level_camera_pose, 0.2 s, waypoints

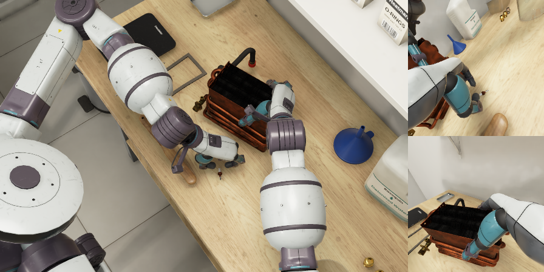R 108 1302 723, -44 83 35, 59 -3 81, 117, tips 24 -10 153, 32 130 154, 6 125 155. L 0 1428 596, -1 100 0, -100 -1 -9, 11, tips 24 -36 133, 26 -80 136, 8 -54 93. Camera 1464, -3 90 44, 100 3 0
R527826431456583535559497581117t500500500i500500500m500500500 L500857399499600500400499491011t500500500i500500500m500500500

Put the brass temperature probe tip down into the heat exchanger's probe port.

R527827431455582535559498581102t499513503i498490503m500498500 L500862400499600500401499488011i500500499
